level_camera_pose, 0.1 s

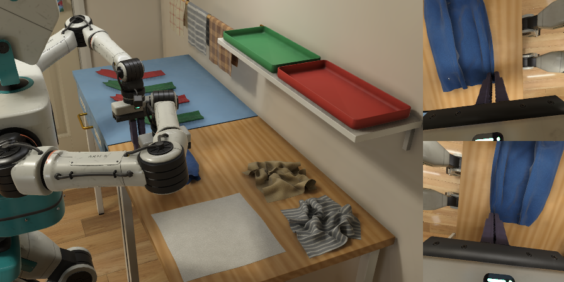R -123 759 1083, -3 100 9, 91 -1 42, 2. L -217 760 1258, 4 100 -8, -90 0 -44, 8. Base. Camera 1554, 0 50 87, 100 0 0
R469690521497600509591499542002 L446690565504600492410500456008 B500500500

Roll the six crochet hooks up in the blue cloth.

R470689521497600508591499542002 L446688565504600492410500456007
